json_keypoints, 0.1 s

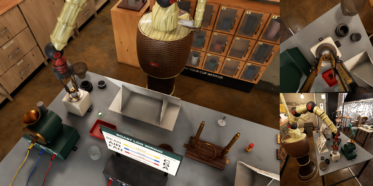R 594 -360 184, -1 1 -100, -86 50 1, 28. Camera 1122 297 1062, -57 -25 -78, -38 92 -2
{"arm": {"points": [594.7, -361.2, 304.4, 614.4, -372.2, 184.2, 573.0, -348.1, 184.7]}}

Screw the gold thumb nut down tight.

{"arm": {"points": [595.9, -360.6, 304.4, 609.1, -362.8, 184.2, 579.8, -357.0, 184.6]}}
